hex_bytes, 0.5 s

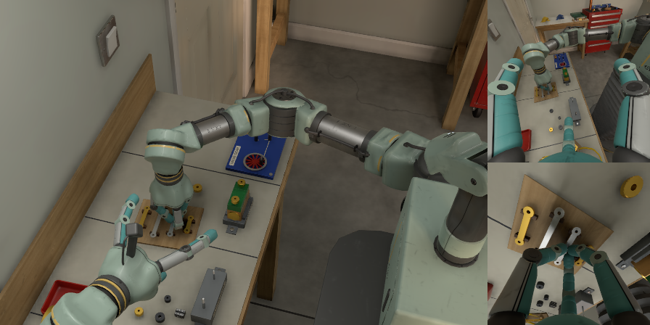R -149 1127 849, 1 100 0, 98 -1 -19, 3, tips 0 -11 147, 5 4 147, -10 6 146. L -119 817 576, 40 34 85, 87 -42 -25, 142, tips 0 82 147, 71 -41 147, -71 -41 147. Camera 1158, 1 74 67, 100 -1 0

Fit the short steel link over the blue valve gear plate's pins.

92D88C61F94E81A800FFF8008317E67CC7E37E283E7D97D9800800800800800800000800800800800800800800800800
